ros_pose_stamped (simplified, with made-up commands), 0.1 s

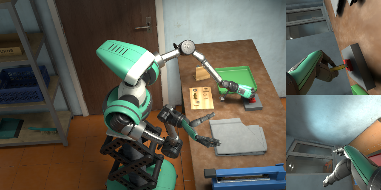R 515 -365 565, 96 23 17, 28 -88 -39, 96, tips 15 -12 123, 21 106 124, 4 106 125, -13 107 122, -28 104 102. L 695 400 94, 54 67 -51, -79 62 -2, 4, tips 16 -32 124, 16 -57 126, 7 -45 63, -10 -43 56, -22 -42 51. Base. Camera 565 -1276 1574, -26 70 -67, 96 26 -10
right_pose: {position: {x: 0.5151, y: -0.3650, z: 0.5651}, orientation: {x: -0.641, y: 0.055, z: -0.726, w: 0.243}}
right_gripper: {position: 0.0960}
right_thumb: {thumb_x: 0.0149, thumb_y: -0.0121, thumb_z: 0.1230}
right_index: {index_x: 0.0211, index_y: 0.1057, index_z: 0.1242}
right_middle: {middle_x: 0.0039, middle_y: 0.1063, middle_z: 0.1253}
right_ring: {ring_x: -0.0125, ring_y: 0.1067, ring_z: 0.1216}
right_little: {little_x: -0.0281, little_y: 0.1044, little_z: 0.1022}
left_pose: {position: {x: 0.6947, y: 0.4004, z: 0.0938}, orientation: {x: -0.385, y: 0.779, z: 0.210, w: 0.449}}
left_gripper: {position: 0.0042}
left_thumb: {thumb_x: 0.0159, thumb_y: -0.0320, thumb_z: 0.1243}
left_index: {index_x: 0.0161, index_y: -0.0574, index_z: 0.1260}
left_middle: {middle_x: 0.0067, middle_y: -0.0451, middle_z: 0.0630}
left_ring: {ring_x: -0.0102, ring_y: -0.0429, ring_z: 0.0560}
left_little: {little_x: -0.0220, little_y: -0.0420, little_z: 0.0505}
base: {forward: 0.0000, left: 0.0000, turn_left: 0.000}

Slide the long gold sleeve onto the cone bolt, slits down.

right_pose: {position: {x: 0.5146, y: -0.3649, z: 0.5648}, orientation: {x: -0.641, y: 0.055, z: -0.726, w: 0.243}}
right_thumb: {thumb_x: 0.0149, thumb_y: -0.0120, thumb_z: 0.1231}
left_pose: {position: {x: 0.6938, y: 0.4005, z: 0.0873}, orientation: {x: -0.384, y: 0.781, z: 0.212, w: 0.445}}
left_gripper: {position: 0.0005}
left_thumb: {thumb_x: 0.0162, thumb_y: -0.0442, thumb_z: 0.1213}
left_index: {index_x: 0.0178, index_y: -0.0456, index_z: 0.1215}
left_middle: {middle_x: 0.0067, middle_y: -0.0449, middle_z: 0.0633}
left_ring: {ring_x: -0.0105, ring_y: -0.0424, ring_z: 0.0557}
left_little: {little_x: -0.0213, little_y: -0.0415, little_z: 0.0509}
base: {forward: 0.0000, left: -0.0001, turn_left: 0.000}
